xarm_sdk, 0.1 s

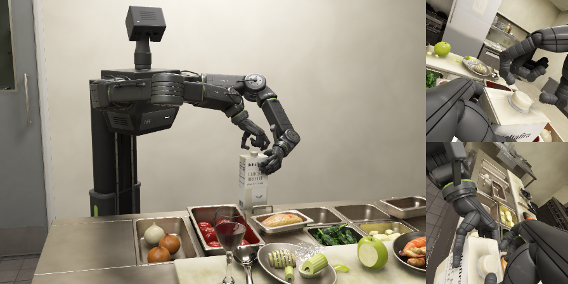R 501 72 209, 0 0 -100, 95 31 0, 23, tips 13 15 90, 14 64 91, 5 37 63, -8 34 56, -18 32 50. L 507 85 162, -60 -71 -37, -76 65 0, 55, tips 13 -9 105, 18 -77 107, 4 -75 105, -10 -75 103, -23 -76 91. Camera 1177 -1268 572, -52 82 -22, 84 54 2
right.set_servo_cartesian([500.7, 71.7, 209.5, 179.9, 0.0, 108.3])
right.set_gripper_position(243)
right.move_thumb(13.2, 14.8, 90.1)
right.move_index(13.5, 63.9, 91.5)
right.move_middle(4.8, 36.8, 62.7)
right.move_ring(-8.4, 33.5, 55.6)
right.move_little(-17.9, 32.5, 50.2)
left.set_servo_cartesian([506.9, 84.8, 162.2, -179.8, -68.2, -130.4])
left.set_gripper_position(576)
left.move_thumb(13.4, -8.7, 104.9)
left.move_index(17.8, -77.0, 107.0)
left.move_middle(3.8, -74.8, 105.3)
left.move_ring(-9.9, -74.9, 102.6)
left.move_little(-22.6, -75.8, 91.3)

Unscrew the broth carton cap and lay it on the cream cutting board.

right.set_servo_cartesian([500.2, 71.6, 206.8, 179.9, 0.0, 108.3])
right.set_gripper_position(244)
right.move_thumb(13.1, 14.6, 90.1)
right.move_index(13.2, 64.4, 91.8)
right.move_middle(4.9, 36.9, 62.8)
right.move_ring(-8.5, 33.6, 55.7)
right.move_little(-17.7, 32.5, 50.3)
left.set_servo_cartesian([507.0, 85.3, 159.5, -179.6, -68.2, -130.6])
left.set_gripper_position(422)
left.move_thumb(8.7, -44.7, 95.0)
left.move_index(17.4, -68.8, 108.0)
left.move_middle(3.8, -61.8, 104.2)
left.move_ring(-9.9, -70.8, 102.7)
left.move_little(-21.8, -76.2, 91.5)
